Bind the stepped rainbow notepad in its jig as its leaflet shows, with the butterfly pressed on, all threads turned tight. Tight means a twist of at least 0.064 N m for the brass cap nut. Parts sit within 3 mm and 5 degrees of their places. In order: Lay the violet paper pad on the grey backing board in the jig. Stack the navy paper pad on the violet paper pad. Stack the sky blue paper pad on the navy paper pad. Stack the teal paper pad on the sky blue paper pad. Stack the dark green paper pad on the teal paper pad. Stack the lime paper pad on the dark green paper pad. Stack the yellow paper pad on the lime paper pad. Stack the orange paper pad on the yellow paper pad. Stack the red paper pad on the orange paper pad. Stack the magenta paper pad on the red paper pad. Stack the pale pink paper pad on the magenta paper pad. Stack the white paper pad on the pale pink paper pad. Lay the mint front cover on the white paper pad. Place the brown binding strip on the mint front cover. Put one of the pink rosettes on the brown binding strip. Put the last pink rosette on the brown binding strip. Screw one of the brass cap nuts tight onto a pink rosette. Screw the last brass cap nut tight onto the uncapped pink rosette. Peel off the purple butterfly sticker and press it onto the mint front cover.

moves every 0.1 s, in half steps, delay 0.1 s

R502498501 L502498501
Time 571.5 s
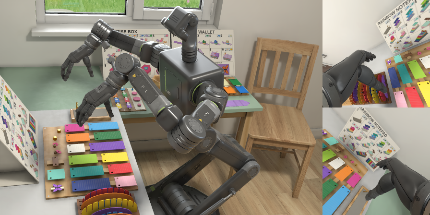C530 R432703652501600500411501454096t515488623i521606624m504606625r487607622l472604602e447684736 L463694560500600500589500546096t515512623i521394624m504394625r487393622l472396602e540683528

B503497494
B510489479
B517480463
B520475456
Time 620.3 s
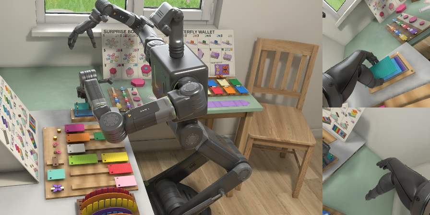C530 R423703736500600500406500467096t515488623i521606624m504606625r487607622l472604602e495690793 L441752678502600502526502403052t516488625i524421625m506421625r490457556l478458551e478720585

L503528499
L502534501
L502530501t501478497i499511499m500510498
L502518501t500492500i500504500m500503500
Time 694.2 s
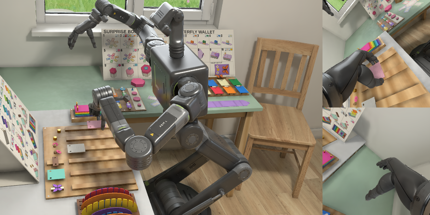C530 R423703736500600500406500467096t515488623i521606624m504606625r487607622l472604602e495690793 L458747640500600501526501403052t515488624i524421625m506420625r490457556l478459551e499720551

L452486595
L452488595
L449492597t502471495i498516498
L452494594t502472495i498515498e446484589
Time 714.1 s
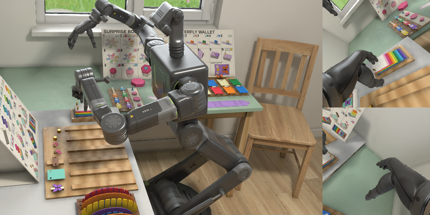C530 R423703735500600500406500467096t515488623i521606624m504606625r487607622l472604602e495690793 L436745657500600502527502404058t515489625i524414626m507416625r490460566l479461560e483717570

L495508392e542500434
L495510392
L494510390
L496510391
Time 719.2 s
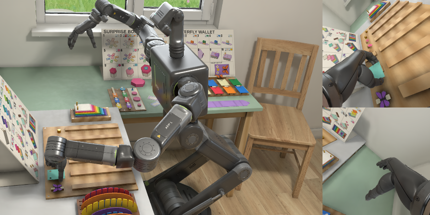C530 R423703735500600500406500467096t515488623i521606624m504606625r487607622l472604602e495690793 L431762563500600501526501403052t515487624i523420625m506420625r490459557l479459552e510717542

L502480501t503467492i499517497m500516496r500498499l500499499
L501464509t503468493i499516498
L503460539t502469493i499515498m500515496
L507470572t502470494
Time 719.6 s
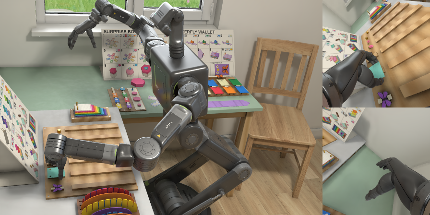C530 R423703735500600500406500467096t515488623i521606624m504606625r487607622l472604602e495690793 L431758565500600501526501404052t515487624i523420625m507420625r490457556l478458551e510716541

L507476596t502471494m499514497
L506482604
L507484606i499514498e483502511
L507486608e478500514
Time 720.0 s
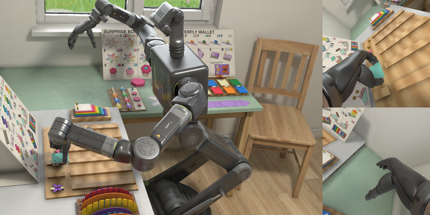C530 R423703736500600500406500467096t515488623i521606624m504606625r487607622l472604602e495690793 L432753588500600501526501403052t515487624i523420625m506420625r490457556l478458551e508717543

L505484608
L507484608i499515498
L508484604
L507484606
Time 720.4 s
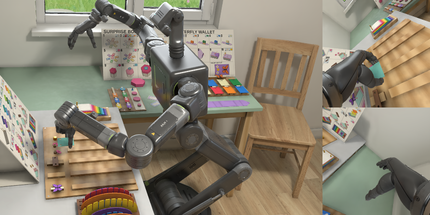C530 R423703736500600500406500467096t515488623i521606624m504606625r487607622l472604602e495690793 L432751608500600501526501403052t515487624i524420625m506420625r490457556l478458551e501718548

L505484606
L507484606
L507484606e456492546
L508484604e455490550
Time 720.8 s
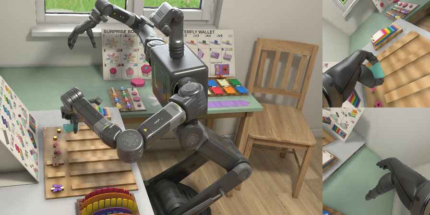C530 R423703736500600500406500467096t515488623i521606624m504606625r487607622l472604602e495690793 L434748633500600501526501404052t515487624i524420625m506420625r490457556l478458551e492717557

L508484604e455492556
L507486606e454494564
L505488606e457492570
L507490606e460492573
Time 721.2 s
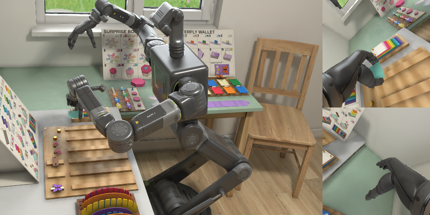C530 R423703736500600500406500467096t515488623i521606624m504606625r487607622l472604602e495690793 L435745656500600501526501403052t515487624i524420625m506420625r490457556l478458551e482716571

L507494602e464492572
L506498593
L505508565
L504512537
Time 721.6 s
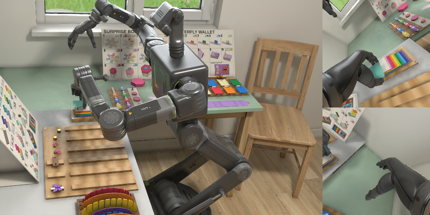C530 R423703736500600500406500467096t515488623i521606624m504606625r487607622l472604602e495690793 L435745674500600501526501403052t515487624i524420625m506420625r490457556l478458551e476715584

L504510514
L504504501
hold
hold
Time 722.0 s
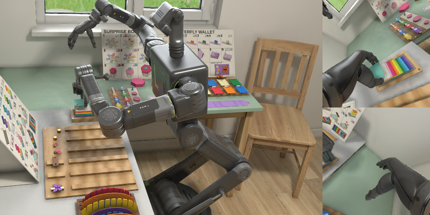C530 R423703735500600500406500467096t515488623i521606624m504606625r487607622l472604602e495690793 L436747677500600501526501403052t515487624i524420625m506420625r490457556l478458551e476716586

hold
L503502499501500503500
L505504498
L505508498499500502500
L503508499
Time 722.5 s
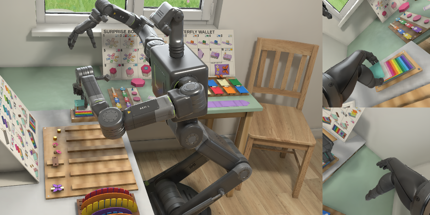C530 R423703736500600500406500467096t515488623i521606624m504606625r487607622l472604602e495690793 L436748677499600501526502403052t515487624i524420625m506420625r490457556l478458551e477717585

L500506500
hold
L503498499
hold
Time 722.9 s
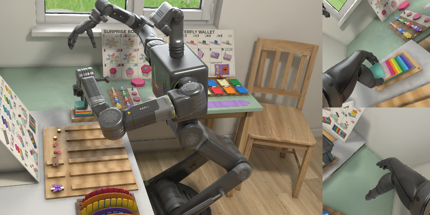C530 R423703736500600500406500467096t515488623i521606624m504606625r487607622l472604602e495690793 L436750677499600501526501404052t515487624i524420625m506420625r490457556l478458551e477717585

hold
L503504499
L504508501
L503506499
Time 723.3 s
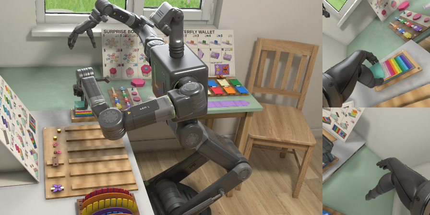C530 R423703736500600500406500467096t515488623i521606624m504606625r487607622l472604602e495690793 L436750677499600501526501403052t515487624i524420625m506420625r490457556l478458551e477718585

L501502496
L501502496
hold
L503500499
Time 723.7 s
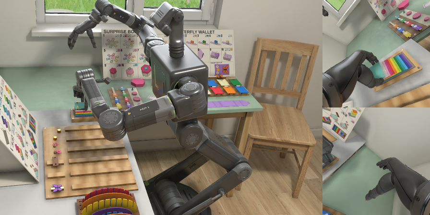C530 R423703736500600500406500467096t515488623i521606624m504606625r487607622l472604602e495690793 L436751677499600501526501403052t515487624i524420625m506420625r490457556l478458551e477718585

hold
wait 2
L503504499
L503508499t501478497i499511499m500511498
L503506499t500492500i500504500m500504500
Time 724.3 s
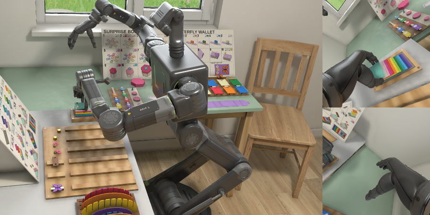C530 R423703736500600500406500467096t515488623i521606624m504606625r487607622l472604602e495690793 L436752677499600501526501403052t515487624i524420625m506420625r490457556l478458551e477719585

Lt500501500i500499500m500499500
Lt500501500i500498500
Lt500501500i500498500m500498500
Lt500502500i500498500m500498500
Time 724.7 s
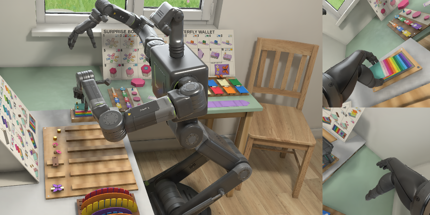C530 R423703736500600500406500467096t515488623i521606624m504606625r487607622l472604602e495690793 L436753677499600501526501403057t515489625i524418625m506418625r490457556l478458551e477719585

Lt500506500i500495500m500494500r500501501l500501501
Li500494500m500493500r500501502
Li500497500m500496500r500502506l501502505
Lt500501500i500499500r500501504l501501504
